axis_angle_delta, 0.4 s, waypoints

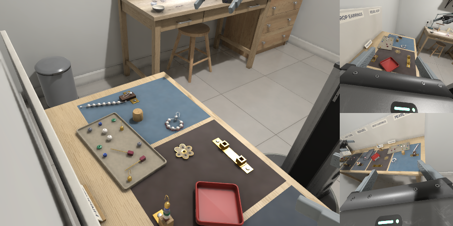R 372 -325 242, 82 43 -38, 42 -90 -13, 110. L 604 259 214, 24 -94 -24, -97 -23 -7, 110. Base. Camera 903 329 507, -39 -65 -65, -88 48 4

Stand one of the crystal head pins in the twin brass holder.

base: 0.6 0.0 1.0
